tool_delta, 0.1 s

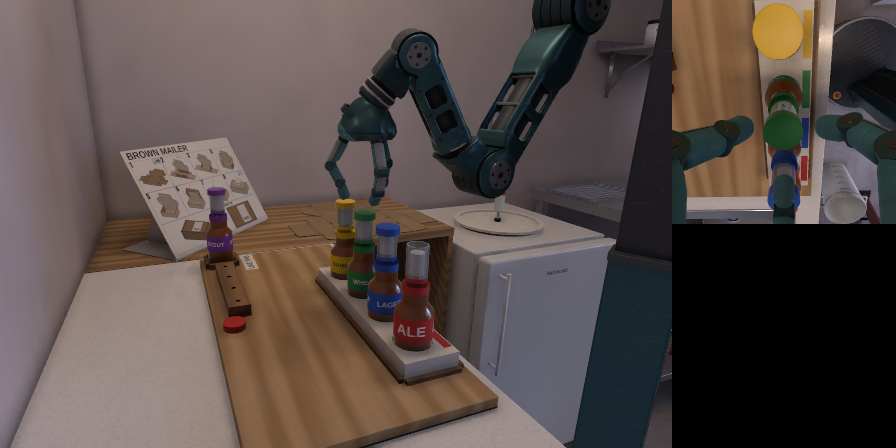R 52 166 755, -1 100 0, 98 1 -18, 57, tips 0 -36 152, 32 18 152, -32 19 152. Base. Camera 1314, 0 28 96, 100 0 0

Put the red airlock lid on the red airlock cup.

R491472485499500497501t500500500i501501500m501500500 B500500500
